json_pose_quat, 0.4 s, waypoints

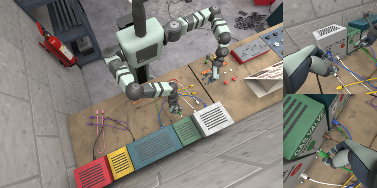R 509 65 142, 47 61 -64, 0 -72 -69, 3, tips 13 30 104, 13 52 105, 6 38 52, -8 37 46. L 414 290 253, -5 -59 -81, -100 9 0, 12, tips 12 -22 104, 13 -57 106, 5 -36 62, -8 -34 55. Base. Camera 621 -200 1092, -35 8 -93, 41 91 -8
{"right": {"position": [0.509, 0.065, 0.142], "rotation": [0.363, -0.900, 0.088, -0.223], "gripper": 0.003, "thumb": [0.013, 0.030, 0.104], "index": [0.013, 0.052, 0.105], "middle": [0.006, 0.038, 0.052], "ring": [-0.008, 0.037, 0.046]}, "left": {"position": [0.414, 0.290, 0.253], "rotation": [0.227, 0.642, -0.702, 0.210], "gripper": 0.012, "thumb": [0.012, -0.022, 0.104], "index": [0.013, -0.057, 0.106], "middle": [0.005, -0.036, 0.062], "ring": [-0.008, -0.034, 0.055]}, "base": [0.000, 0.000, 0.000]}

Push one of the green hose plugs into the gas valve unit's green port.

{"right": {"position": [0.516, 0.063, 0.143], "gripper": 0.000, "thumb": [0.015, 0.042, 0.100], "index": [0.015, 0.040, 0.101]}, "left": {"thumb": [0.013, -0.022, 0.104], "middle": [0.005, -0.036, 0.063], "ring": [-0.009, -0.034, 0.055]}}
